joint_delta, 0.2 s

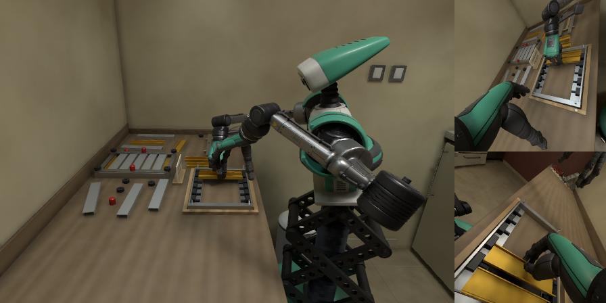R joints 82 28 -75 99 95 -68 -37, 435 55 37, 3 -2 -100, -22 98 -2, 0, tips 15 40 124, 23 52 125, 6 53 125, -10 42 56, -22 42 51. L joints 106 112 -68 140 110 -73 2, 330 308 194, -1 0 -100, -88 48 1, 96, tips 15 12 123, 21 -106 124, 4 -106 125, -13 -107 122, -28 -104 102. Torso joints 212. Base. Camera 176 1074 573, 21 -90 -38, -97 -24 3

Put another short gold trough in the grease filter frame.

R489501494500488511496500t502513495i499494498m499494497r500500500l500500500 B500500500
